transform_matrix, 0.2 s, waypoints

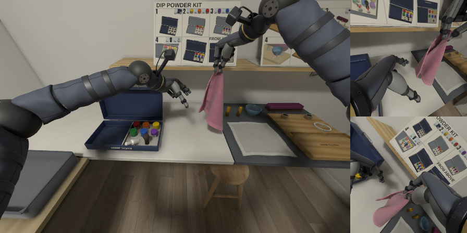R 623 -209 364, 16 5 -99, 93 31 17, 0, tips 12 40 125, 23 48 124, 7 52 127, -10 43 56, -22 42 51. L 600 -89 251, -14 -68 -72, -98 20 0, 96, tips 15 12 123, 23 -106 124, 7 -106 125, -10 -40 66, -22 -39 59. Base. Head -4 36. Camera 137 -6 497, 80 -6 -59, -7 -100 0
right matrix: -0.318 0.934 0.161 0.623 0.948 0.313 0.055 -0.209 0.001 0.170 -0.985 0.364; gripper: 0.000; thumb: 0.012 0.040 0.125; index: 0.023 0.048 0.124; middle: 0.007 0.052 0.127; ring: -0.010 0.043 0.056; little: -0.022 0.042 0.051
left matrix: -0.141 -0.980 -0.138 0.600 -0.707 0.198 -0.679 -0.089 0.693 0.002 -0.721 0.251; gripper: 0.096; thumb: 0.015 0.012 0.123; index: 0.023 -0.106 0.124; middle: 0.007 -0.106 0.125; ring: -0.010 -0.040 0.066; little: -0.022 -0.039 0.059
base: 0.000 0.000 0.000
head: -0.069 0.634

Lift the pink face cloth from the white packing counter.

right matrix: -0.318 0.934 0.161 0.623 0.948 0.313 0.055 -0.209 0.001 0.170 -0.985 0.363; thumb: 0.022 0.087 0.096; index: 0.017 0.030 0.114; middle: 0.003 0.026 0.110; ring: -0.010 0.042 0.056; little: -0.021 0.042 0.051
left matrix: -0.141 -0.980 -0.138 0.600 -0.707 0.198 -0.679 -0.088 0.693 0.002 -0.721 0.251; thumb: 0.015 0.012 0.122; little: -0.021 -0.039 0.059
